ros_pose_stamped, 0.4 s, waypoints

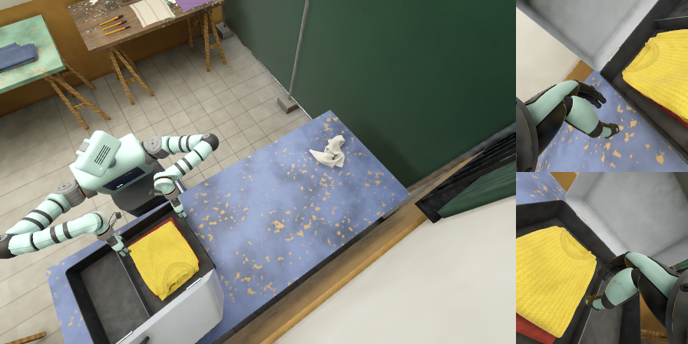R 457 -133 232, 1 -1 -100, 100 -4 1, 43, tips 12 12 105, 18 68 106, 3 67 106. L 459 156 232, 0 0 -100, -100 4 0, 43, tips 12 -12 105, 18 -68 105, 3 -68 105. Base. Camera 929 267 1397, -33 25 -91, 59 81 1
right_pose: {position: {x: 0.4572, y: -0.1334, z: 0.2319}, orientation: {x: 0.720, y: 0.694, z: -0.001, w: 0.006}}
right_gripper: {position: 0.0432}
right_thumb: {thumb_x: 0.0123, thumb_y: 0.0117, thumb_z: 0.1046}
right_index: {index_x: 0.0178, index_y: 0.0677, index_z: 0.1055}
right_middle: {middle_x: 0.0034, middle_y: 0.0673, middle_z: 0.1055}
left_pose: {position: {x: 0.4589, y: 0.1560, z: 0.2323}, orientation: {x: -0.691, y: 0.722, z: 0.000, w: 0.002}}
left_gripper: {position: 0.0434}
left_thumb: {thumb_x: 0.0124, thumb_y: -0.0116, thumb_z: 0.1045}
left_index: {index_x: 0.0177, index_y: -0.0676, index_z: 0.1052}
left_middle: {middle_x: 0.0034, middle_y: -0.0677, middle_z: 0.1051}
base: {forward: 0.0000, left: 0.0000, turn_left: 0.000}

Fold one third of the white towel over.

right_pose: {position: {x: 0.4575, y: -0.1325, z: 0.2318}, orientation: {x: 0.720, y: 0.694, z: -0.002, w: 0.007}}
right_gripper: {position: 0.0434}
right_thumb: {thumb_x: 0.0124, thumb_y: 0.0114, thumb_z: 0.1046}
right_index: {index_x: 0.0178, index_y: 0.0679, index_z: 0.1055}
right_middle: {middle_x: 0.0034, middle_y: 0.0675, middle_z: 0.1055}
left_pose: {position: {x: 0.4591, y: 0.1569, z: 0.2320}, orientation: {x: -0.691, y: 0.722, z: -0.001, w: 0.001}}
left_thumb: {thumb_x: 0.0126, thumb_y: -0.0121, thumb_z: 0.1045}
left_index: {index_x: 0.0177, index_y: -0.0678, index_z: 0.1052}
left_middle: {middle_x: 0.0034, middle_y: -0.0673, middle_z: 0.1051}
base: {forward: -0.0016, left: 0.0773, turn_left: -0.003}
